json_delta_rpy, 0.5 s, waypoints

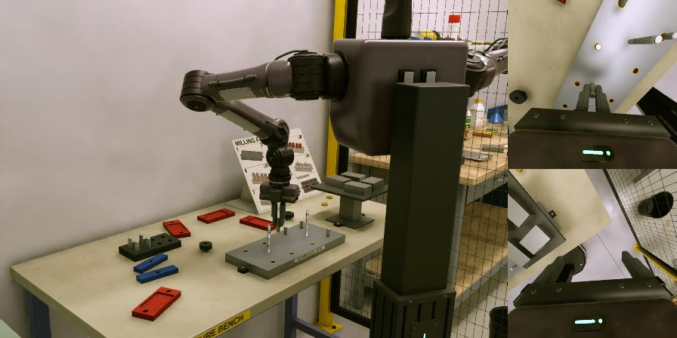R 458 -391 1112, 0 0 -100, 0 -100 0, 110. L 326 188 947, 0 0 -100, -59 -81 0, 10. Base. Camera -1079 734 1500, 92 -30 -25, -31 -95 1

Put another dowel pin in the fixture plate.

{"right": {"position": {"x": 0.0, "y": -0.8, "z": -0.3}, "rotation": {"roll": 0.1, "pitch": 0.0, "yaw": 0.0}}, "left": {"position": {"x": -34.6, "y": -89.0, "z": -15.6}, "rotation": {"roll": -0.1, "pitch": 0.0, "yaw": 0.0}, "grip": 0.00}, "base": {"forward": 0.0, "left": 0.1, "turn_left": 0.0}}
